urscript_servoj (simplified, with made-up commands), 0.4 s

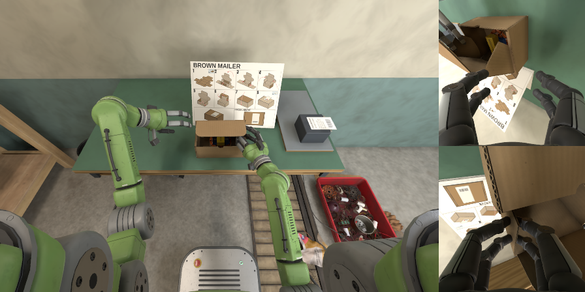R joints -4 -30 29 105 46 -27 -111, 569 -100 134, 94 32 -8, -30 94 17, 0, tips 18 -8 146, 18 6 146, -18 9 146, -18 -6 146. L joints 15 -6 54 80 86 -126 -43, 579 157 171, 47 -56 -69, 17 82 -55, 80, tips 18 48 146, 18 -48 147, -18 -48 147, -18 48 147. Torso joints 646. Base. Head 0 54. Camera 104 0 683, 58 0 -81, 0 -100 0
right: servoj([-0.0716, -0.5292, 0.5037, 1.8349, 0.8050, -0.4707, -1.9420])
right: rq_move(255)
right: set_thumb([0.018, -0.008, 0.146])
right: set_index([0.018, 0.006, 0.146])
right: set_middle([-0.018, 0.009, 0.146])
right: set_ring([-0.018, -0.006, 0.146])
left: servoj([0.2581, -0.1008, 0.9471, 1.4004, 1.5091, -2.1929, -0.7460])
left: rq_move(94)
left: set_thumb([0.018, 0.048, 0.146])
left: set_index([0.018, -0.048, 0.147])
left: set_middle([-0.018, -0.048, 0.147])
left: set_ring([-0.018, 0.048, 0.147])
set_torso([0.646])
set_base([0.000, 0.000, 0.0000])
set_head([-0.0012, 0.9480])

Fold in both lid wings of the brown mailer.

right: servoj([-0.0730, -0.5221, 0.4949, 1.8327, 0.8181, -0.4673, -1.9618])
right: set_thumb([0.018, 0.001, 0.141])
right: set_index([0.019, -0.011, 0.137])
right: set_middle([-0.017, -0.007, 0.137])
right: set_ring([-0.017, 0.010, 0.139])
left: servoj([0.2846, 0.4083, 0.8372, 0.6224, 2.0613, -2.4397, -0.5234])
left: set_thumb([0.018, 0.049, 0.146])
set_base([0.000, 0.000, 0.0002])
